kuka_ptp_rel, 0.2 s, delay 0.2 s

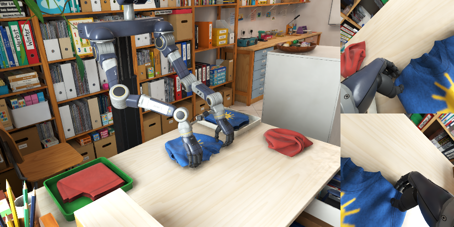R joints 13 55 -78 45 40 -56 45, 626 -103 22, -26 2 -97, 96 -8 -26, 30, tips 15 25 124, 21 69 125, 4 69 125, -13 70 121, -28 72 109. L joints 9 39 -37 51 13 -64 26, 613 134 21, -26 -2 -96, -96 -7 26, 29, tips 15 -25 124, 21 -69 125, 4 -69 125, -12 -70 122, -27 -72 109. Torso joints 632. Base. Camera 1369 -881 717, -69 61 -38, 67 74 -5

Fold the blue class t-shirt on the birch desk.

R: GRIP(30.0)
R: SET_index({index_x 1.0, index_y 0.0, index_z -0.3})
L: PTP_REL {A1 -0.07, A2 0.04, A3 -0.01, A4 -0.03, A5 0.01, A6 -0.02, A7 0.06}
